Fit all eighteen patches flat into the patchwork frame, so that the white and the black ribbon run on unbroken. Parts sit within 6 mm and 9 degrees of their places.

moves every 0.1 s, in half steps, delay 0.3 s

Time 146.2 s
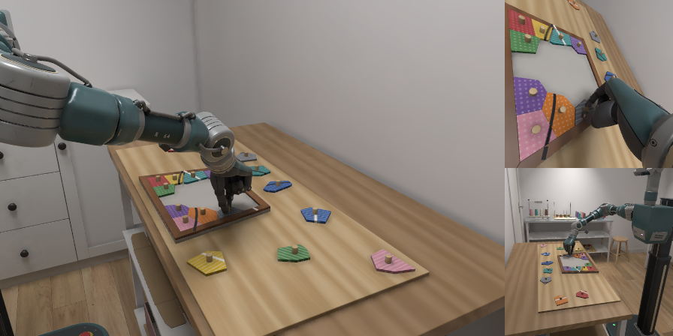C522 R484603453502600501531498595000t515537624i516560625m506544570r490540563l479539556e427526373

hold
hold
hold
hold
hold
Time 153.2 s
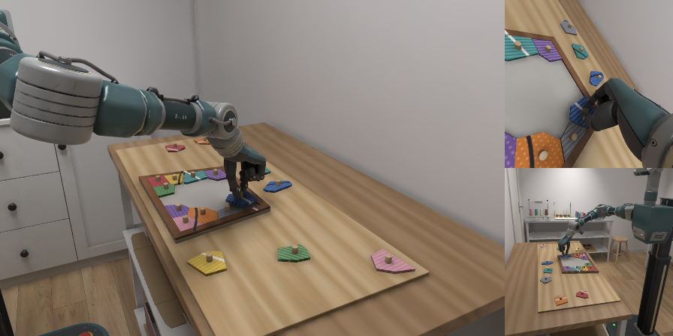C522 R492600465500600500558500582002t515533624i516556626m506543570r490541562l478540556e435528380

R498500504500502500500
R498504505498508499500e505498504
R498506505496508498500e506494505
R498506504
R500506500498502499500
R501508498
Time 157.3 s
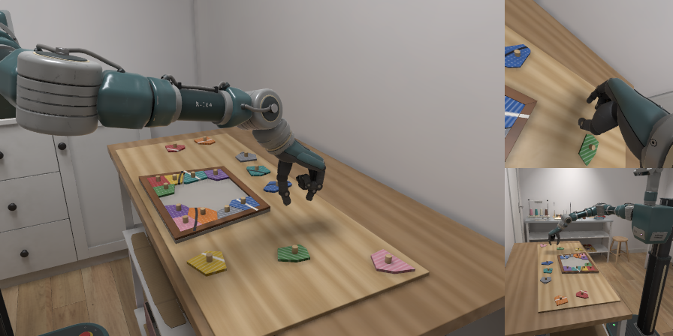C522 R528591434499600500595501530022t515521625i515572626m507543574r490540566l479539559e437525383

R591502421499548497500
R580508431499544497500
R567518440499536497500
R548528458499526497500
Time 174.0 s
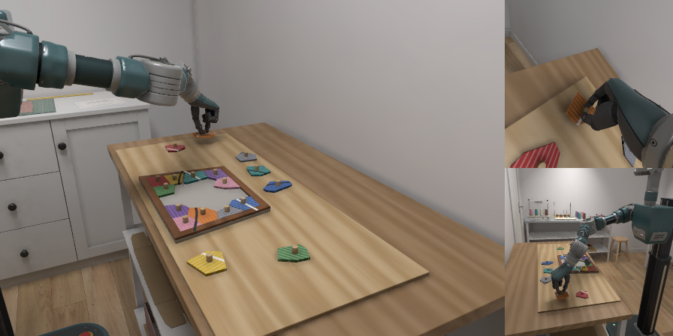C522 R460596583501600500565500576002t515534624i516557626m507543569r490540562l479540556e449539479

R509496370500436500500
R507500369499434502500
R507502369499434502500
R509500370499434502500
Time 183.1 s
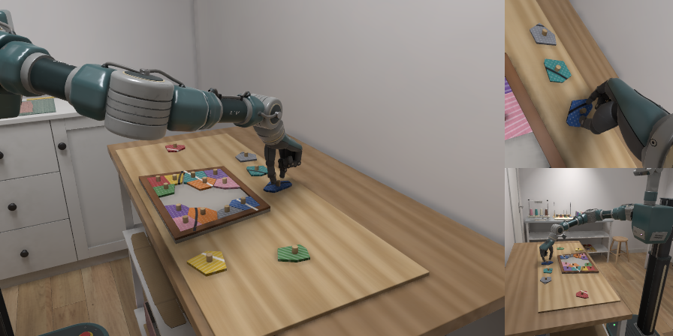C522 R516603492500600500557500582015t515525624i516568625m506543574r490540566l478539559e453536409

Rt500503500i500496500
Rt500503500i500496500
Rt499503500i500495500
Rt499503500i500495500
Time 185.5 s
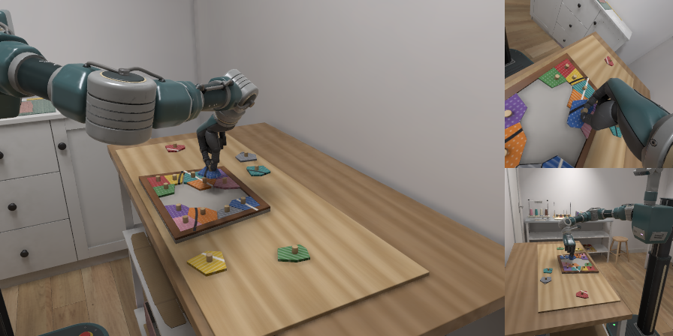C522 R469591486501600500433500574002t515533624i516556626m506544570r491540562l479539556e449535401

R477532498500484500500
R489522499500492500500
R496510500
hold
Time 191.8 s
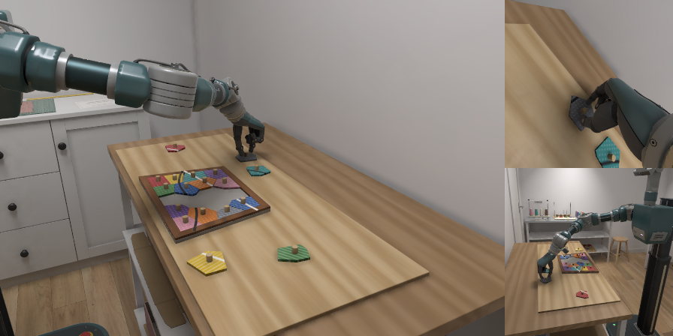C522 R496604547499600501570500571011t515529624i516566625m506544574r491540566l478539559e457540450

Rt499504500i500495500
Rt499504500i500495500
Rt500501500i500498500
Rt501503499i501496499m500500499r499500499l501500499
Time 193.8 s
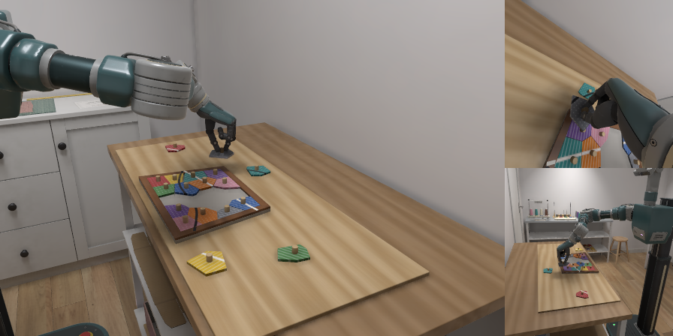C522 R475591511500600501599499512001t515535625i516558626m506544569r490541562l478539556e457534424

R434506389497562501500e488498455
R444512402497556503500e492480464
R451520419497546503500e495474472
R463530441497534501500e498482481
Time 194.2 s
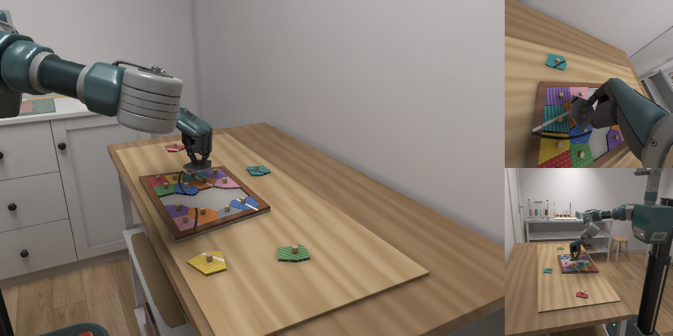C522 R464591491501600501597499474001t515535625i516558626m506544569r490541562l478539556e455537416

R472538461497522501500e497498488
R485534480499512502500
R493524492
R496512498
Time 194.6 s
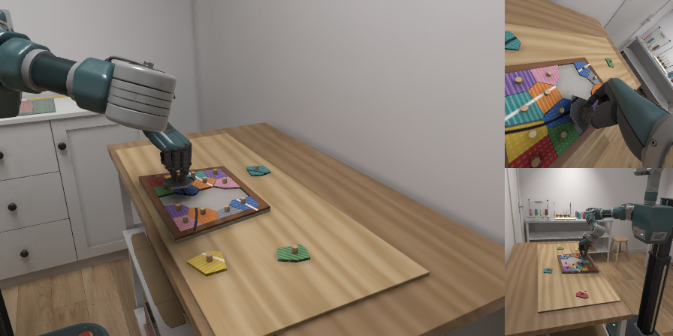C522 R454596473501600501582500443001t515535625i516558626m506544569r490541562l478539556e453533410

hold
R497500501
hold
hold
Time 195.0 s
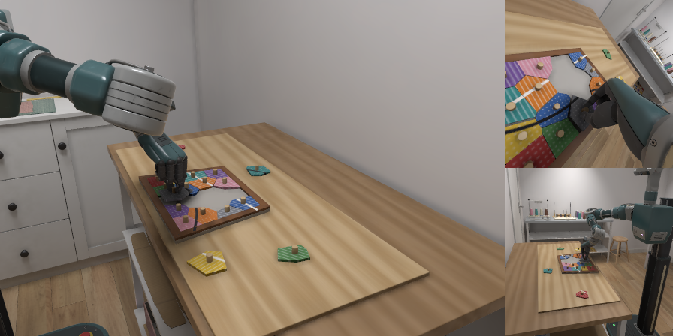C522 R452600471500600501580500440001t515535625i516558626m506544569r490541562l478539556e453535410

R497500501498502499500t501505499i500495498l501501499
R497502501498504499500
R497504501496506498500
R497504501496506498500
R497504501
R497504501499502497500
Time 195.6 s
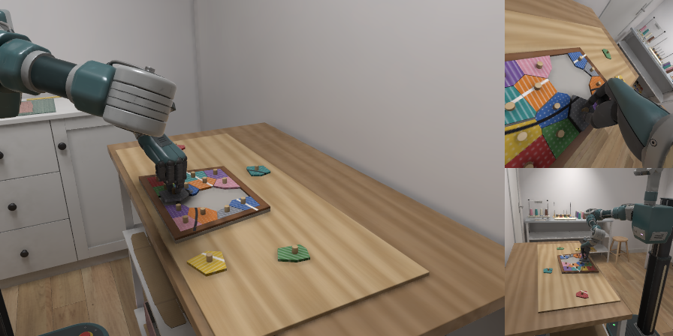C522 R452600471500600500579500439001t515535625i516558626m506544569r490541562l479540556e453535411

R498506499
R497508501
R495508502
R494506504
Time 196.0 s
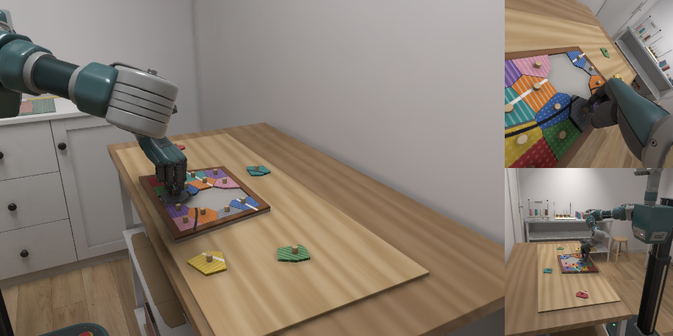C522 R452601471501600498577498437001t515535625i516558626m506544569r490541562l479540555e453536412

R494504504
R494502504
hold
hold
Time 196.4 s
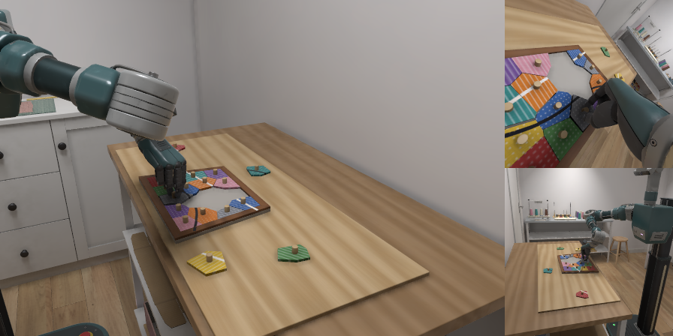C522 R452603471502600498577498437001t515535625i516558626m506544569r490541562l479540555e454537413

hold
hold
R497500501t500502499i500497499
R497502501t500499500i500499500
Ri500501500
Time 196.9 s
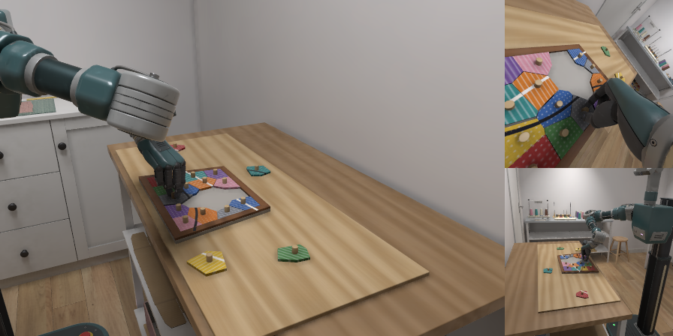C522 R452603471501600498577498437001t515535625i516558626m506544569r490541562l479540555e454538413

R497500501t500499500i500502500
R497498501t500498500i500503500
R497494501t500496500i499503500
R497490501t500491500i499507500m500500502r500500502l500500501
R499482502t500488500i499512500l500499502
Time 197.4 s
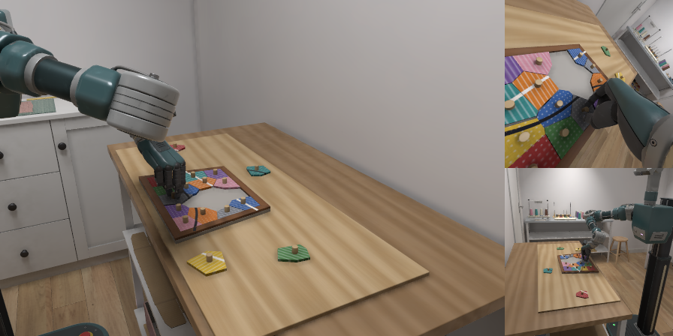C522 R452604471501600498577498437003t515534625i516560626m506544569r490541562l479540555e454538413

R501470503i500509500m500500502r500499503l500499503
R507458508500498500500m500500502r500500502e509460500
R522454523500490500500t500499499m500500502r500500502l500500502e514446508
R541456541500480500500m500500502e515434520
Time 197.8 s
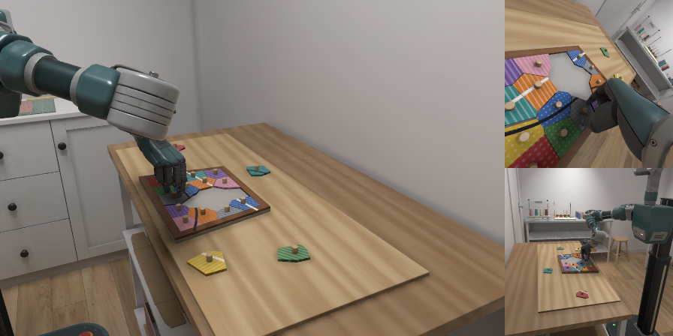C522 R452600472501600498577498437020t515522625i515571626m506544571r490541564l479539558e454537413

R560468560499472502500e515438525
R576480574499466502500m500500501e513454530
R587490584502460501500e509474528
R592496588503458499500
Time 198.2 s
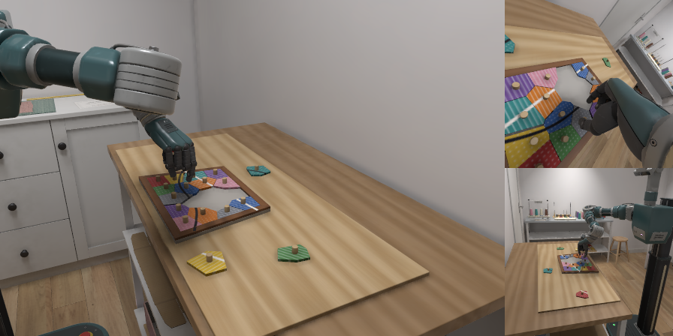C522 R459592479501600498584498446022t515521624i515572626m506544574r490541566l478539559e457525417

R594500589503456499500
R593500591502456501500
R590502587502458501500
R583506582503462499500
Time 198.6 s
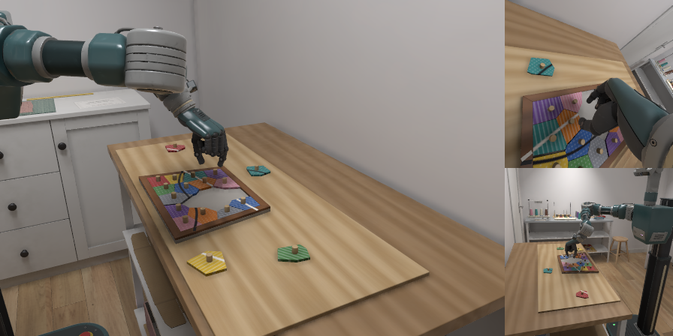C522 R478591496500600499596499472022t515521624i515572626m506544574r490541566l478539560e459521424

R572514573503466499500
R560522560501470498500e503510541
R544530544501478498500
R527534528501486498500
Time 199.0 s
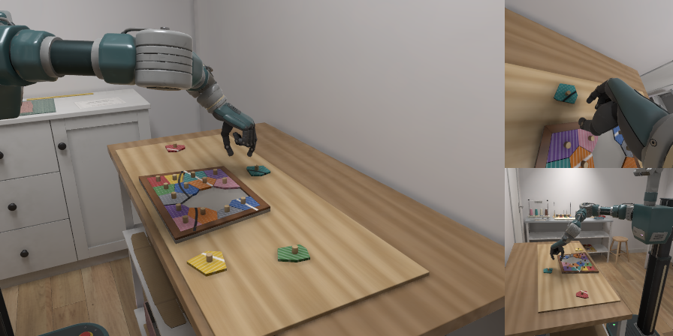C522 R495592512499600500600501498022t515521624i515572626m506544574r490541566l478539560e460523433

R511532514
R504522506
R497512503
R496504500500500500500
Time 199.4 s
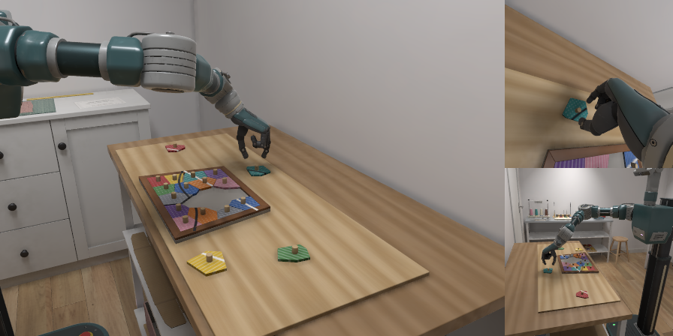C522 R502597518500600500600500509022t515521624i515572626m506544574r490541566l478539560e460525438

hold
hold
hold
R500506500t500504500i500493499
R500514500502500501500
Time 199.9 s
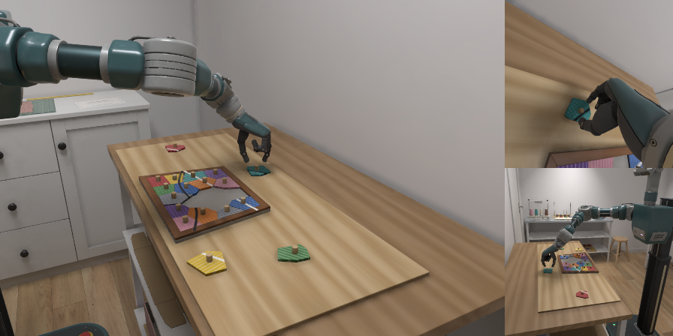C522 R502600519500600500600500509022t515521624i515572626m506544574r490541566l478539560e460526439

R498522499i500494500
R497522501t500503500i500496500
R497518501t500503500i500495500
R497512501i500495500
Rt499503500i500495500
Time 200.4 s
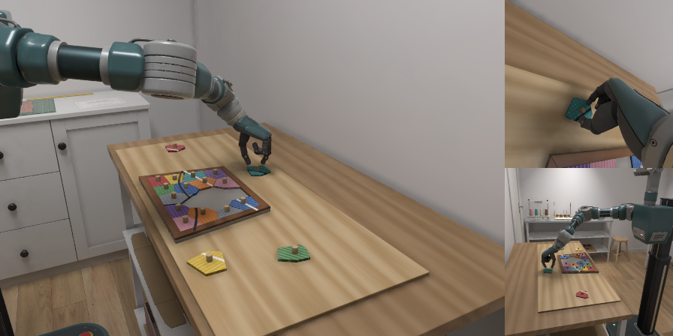C522 R503603519499600501600501509015t515525624i515566626m506544574r490541566l478539560e460529439

Rt500503500i501495500
Rt500504500i501494500
Rt500504500i501495500
Rt500504501i501494500
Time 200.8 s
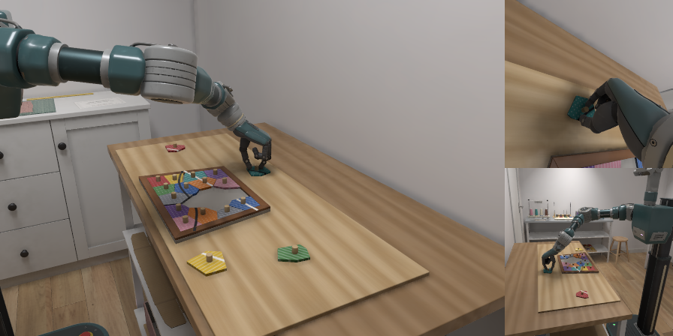C522 R503605519499600501600501509009t515528624i515560626m506544574r490541566l478539560e460530439

Rt500501500i500497499
R497500501t500503499i500495498m500500498r500500499l501500499
R497500501i500496498m500500497r500500497l501500498
R497494501i500499499m500500497l500500497
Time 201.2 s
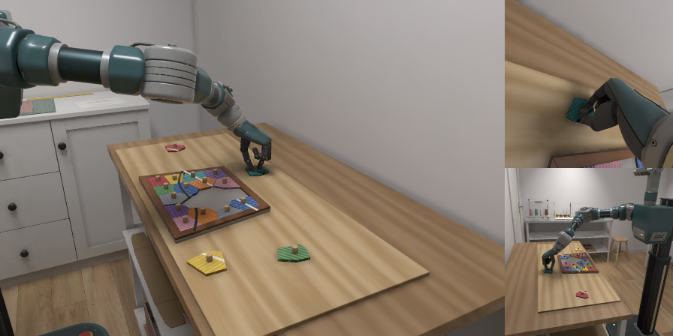C522 R503605519499600501600501509003t515531625i517555627m506544574r490541566l478539560e460530439

R496486500i500500499m500500498r500500497
R495472498
R493460492500502500500
R485450480500508500500e501470478
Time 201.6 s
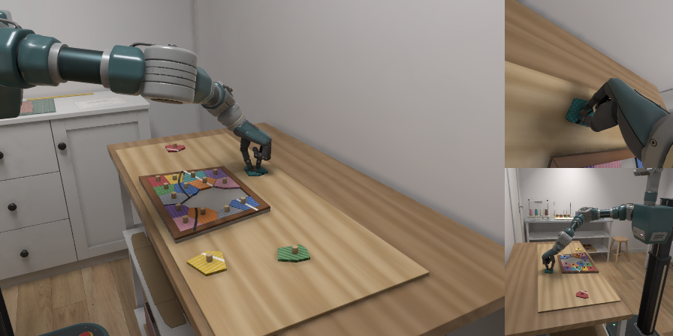C522 R503605519499600501600501509004t515529625i517552626m506544571r490541563l479539557e460529439

R473448463500514500500e500470467
R456454443500524500500e497470453
R442470425500530500500
R433484410498536499500
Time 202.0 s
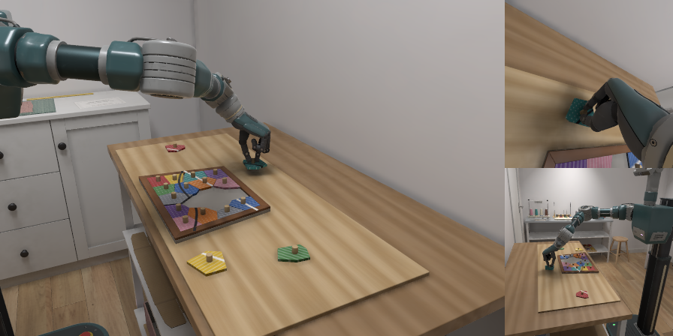C522 R501597516499600501600501506004t515529625i517552626m506544570r490541562l478539556e460524434

R429492404498540499500
R427498401497540501500e485500436
R427500401499540502500e483498437
R429504404499540502500
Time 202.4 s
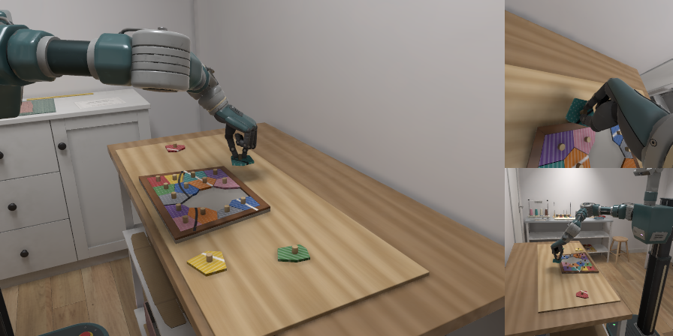C522 R491591503500600501599500488004t515529625i517552626m506544570r490541562l478539556e459522425

R433508410497538501500
R443516423497532501500
R452524436497526501500
R467532456500518500500
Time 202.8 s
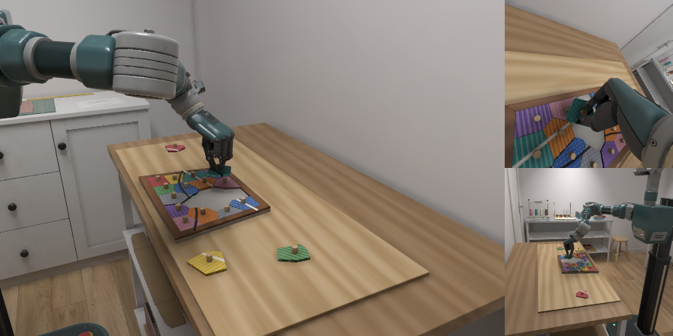C522 R477591483500600501592500462004t515529625i517552626m506544570r490541562l478539556e455522412

R478534472500510500500
R486528487499506502500e497508497
R493520497
hold
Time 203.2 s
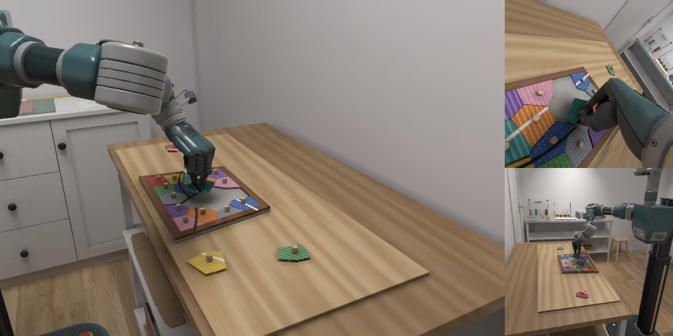C522 R468597469500600501583500444004t515529625i517552626m506544570r490541562l478539556e452527404

R497504501
hold
hold
hold
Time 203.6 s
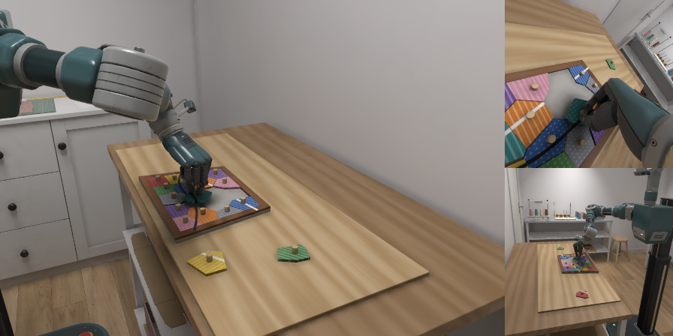C522 R467600468500600500582501443004t515529625i517552626m506544570r490541562l478539556e452527405

R498498499
R501500498
R502502496497502501500
R502502496497504501500
R501502498
R498504499
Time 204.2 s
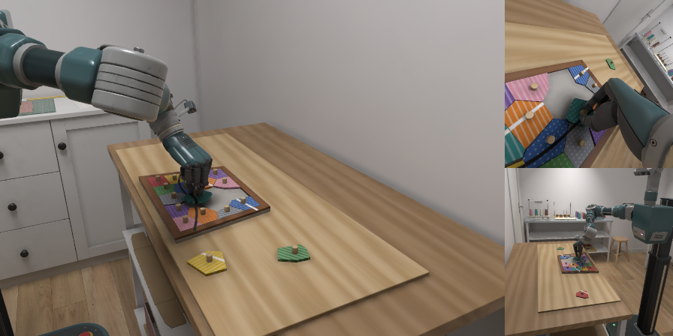C522 R467601467499600500582501443004t515529625i517552626m506544570r490541562l478539556e452527404

R498506499
R496506500
R494506499
R489506499
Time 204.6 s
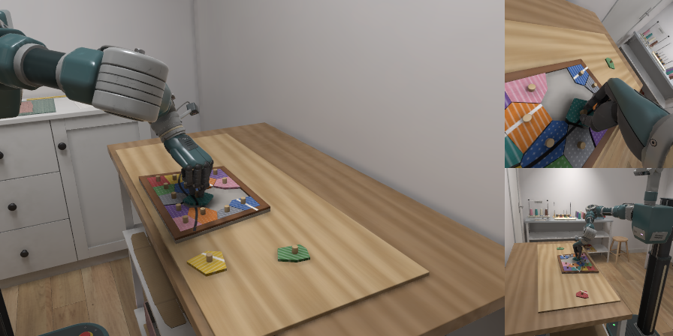C522 R467601467499600499581501442004t515529625i517552626m506544570r490541562l478539556e452528405

R490504498
hold
R496500500
hold
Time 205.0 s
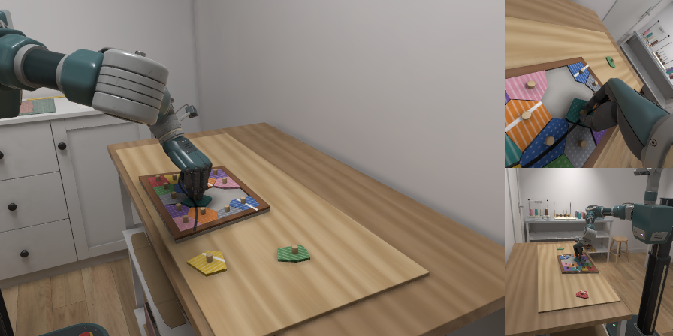C522 R466603467499600499581501442004t515529625i517552626m506544570r490541562l478539556e452529405

hold
hold
R497500501t501503499m500500499
Rt500499500m500500499
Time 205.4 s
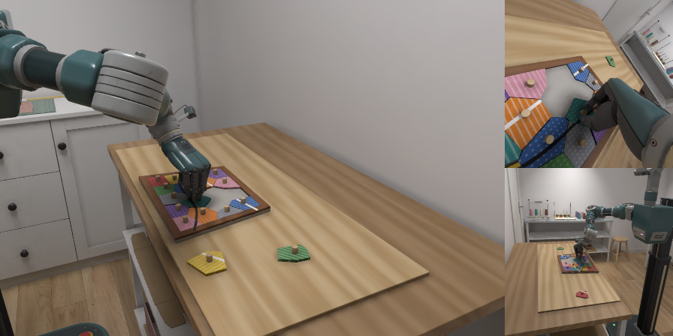C522 R466603466499600499581500442004t515529625i516552626m506544570r490541562l478539556e452529405

Ri500501500m500500501
Rt500499500i500503501m500500501
R497498501t500499500i499504501
R497496501t500498500i499505501
R497488501t500493500i498514501m500500501r500500502l500500501
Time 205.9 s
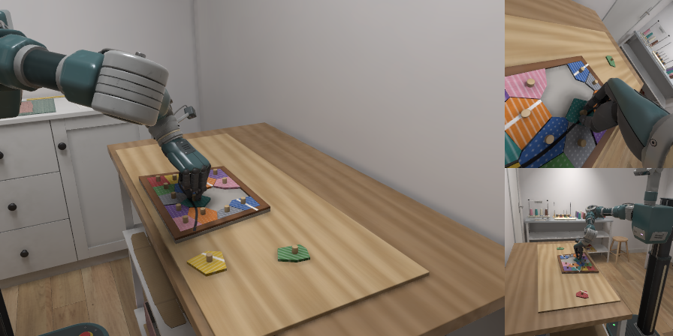C522 R466603466499600499581500442006t515527625i517552626m506544571r490541562l478539556e452529405

R500482500t500489500i498519500m500500502l500500502
R502468496i498520500m500500503r500500502
R509456491t501497499i500512498r500500502l501500502
R524452476500502500500t500502499i500503498r500500502
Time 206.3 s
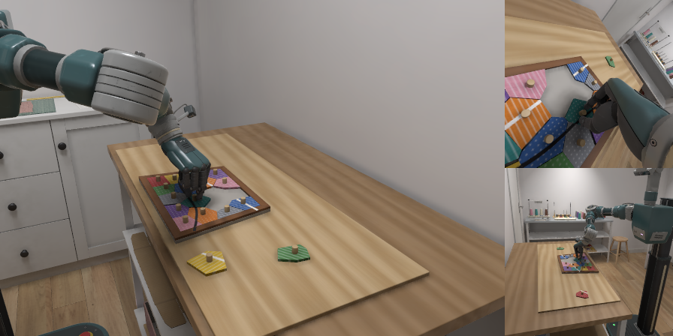C522 R466601466499600499581500442018t515520625i515563628m506544572r490540563l478539557e452528404

R544458456500504500500t500504500e474472451
R566472433500506500500t500504500e463474437
R580482420500508500500e458482437
R589492411498508499500e459490442
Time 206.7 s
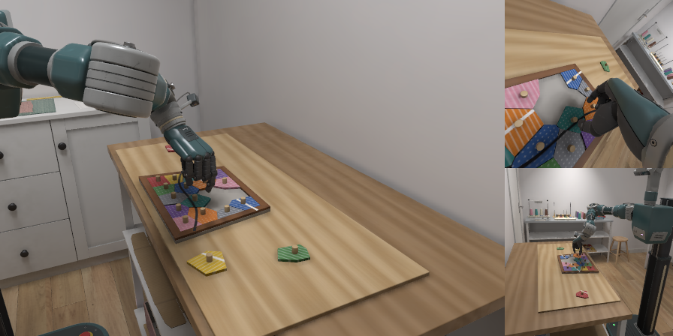C522 R471593462499600499580501441025t515519624i515573625m506544574r490540565l479539559e449524398

R592496410499508497500e462494452
R592498408499508497500e467496461
R592498408501508498500e472500470
R590500409501508498500e481498478
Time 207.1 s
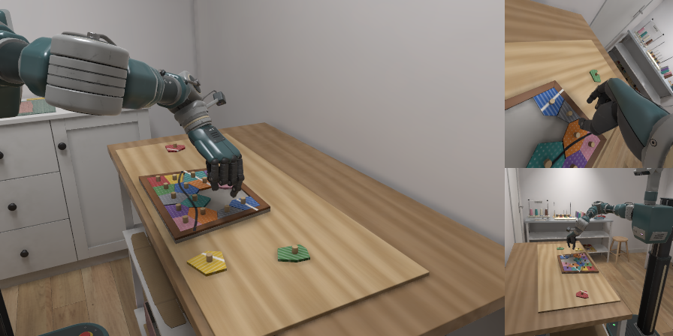C522 R488591445498600499577501436022t515521624i515572625m506544574r490541566l479539559e441521386

R586502414499508497500
R574510424499506497500
R561518438499506497500
R545528455
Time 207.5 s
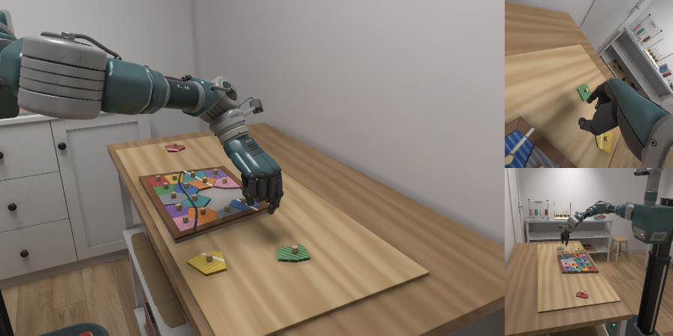C522 R505591428499600500574501433022t515521624i515572625m506544574r490541566l479539559e437521382

R529534471
R513530486
R502522495
hold
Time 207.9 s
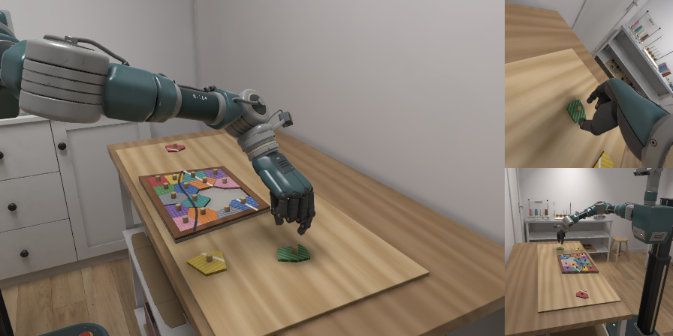C522 R517596416499600500572500430022t515521624i515572625m506544574r490541566l479539559e438522383

R497502501500502500500
hold
hold
hold
